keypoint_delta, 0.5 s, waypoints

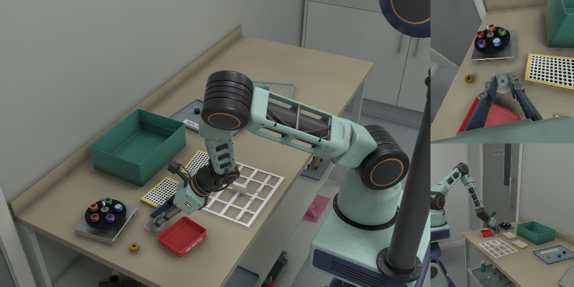R -192 1006 1036, -69 71 10, 13 -1 99, 29. Base. Camera 1035, -1 59 81, 100 3 0

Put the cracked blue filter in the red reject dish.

R500487500499500495500500504 B500500500
